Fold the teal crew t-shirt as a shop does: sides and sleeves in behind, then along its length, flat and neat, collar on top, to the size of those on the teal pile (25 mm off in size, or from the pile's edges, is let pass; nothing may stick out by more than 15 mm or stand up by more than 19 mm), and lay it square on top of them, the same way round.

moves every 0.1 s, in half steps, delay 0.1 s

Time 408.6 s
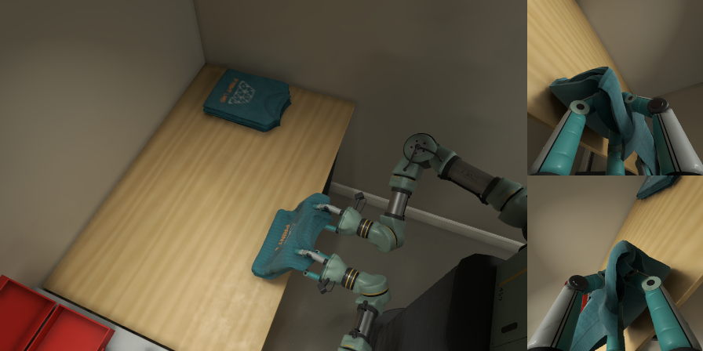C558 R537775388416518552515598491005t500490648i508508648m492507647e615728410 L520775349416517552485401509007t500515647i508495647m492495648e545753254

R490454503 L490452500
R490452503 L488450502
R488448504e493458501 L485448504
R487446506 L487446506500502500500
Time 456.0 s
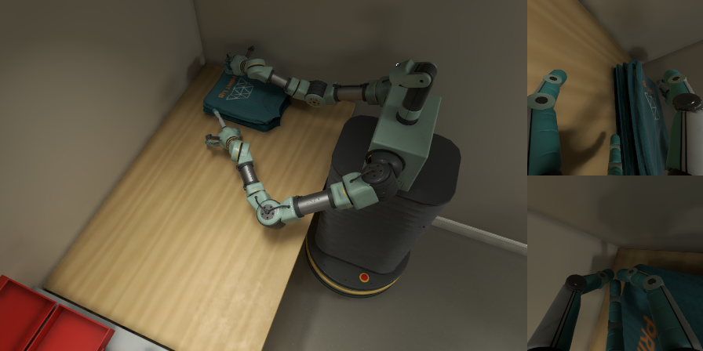C558 R454796596442543569527590467006t500490647i509506647m490506647e553788533 L448805503459538583483407534142t500582647i571459646m429459646e502787390

R502478483
R502480483
R500486484501498502500
R501488486501498502500
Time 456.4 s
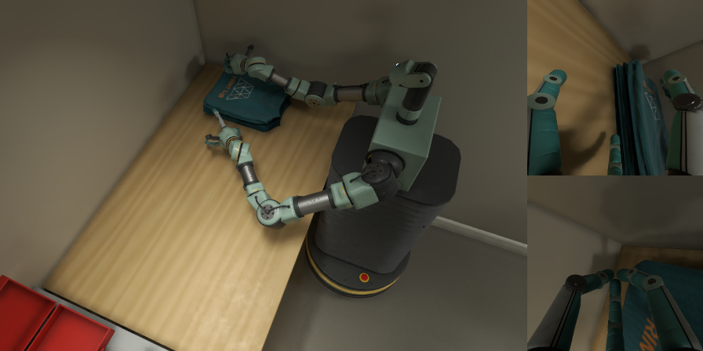C558 R454793593440543568528590468005t500490647i509506647m491506647e553788532 L448805503459538583483407534142t500582647i571459646m429459646e502787390

R504494492500498500500
hold
hold
hold
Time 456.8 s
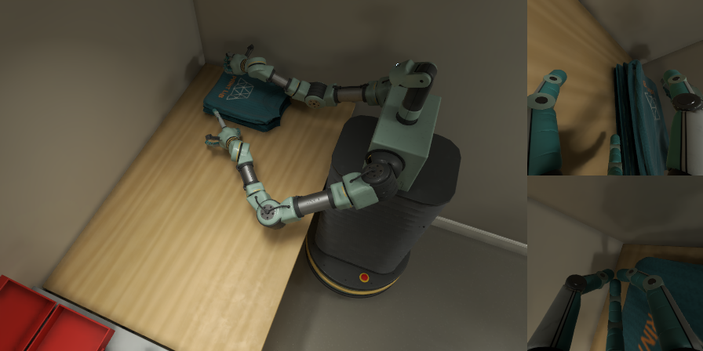C558 R454792592440543567529590468005t500490647i509506647m491506647e553789531 L448805503459538583483407534142t500582647i571459646m429459646e502787390

R497494487500498500500
R491494474500496500500
R484492459500492500500
R481492451501490502500
R477492444500490500500
